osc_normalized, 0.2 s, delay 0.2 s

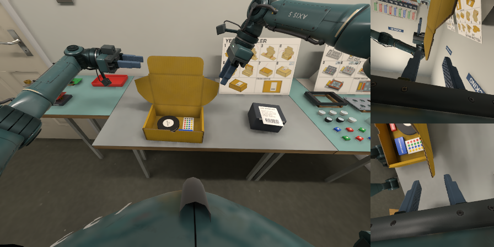R 597 -117 1017, 0 32 -95, 100 -3 -1, 44. L 606 201 1068, 8 -99 -8, 100 8 1, 41. Base. Head 3 46. Camera 110 4 1262, 70 3 -72, 5 -100 0

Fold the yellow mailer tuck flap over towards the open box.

[0.008, 0.048, -0.133, 0.000, 0.000, 0.007, 0.42, 0.002, -0.087, -0.003, -0.057, -0.005, -0.079, 0.43, 0.000, 0.000, 0.000, 0.000, 0.000]
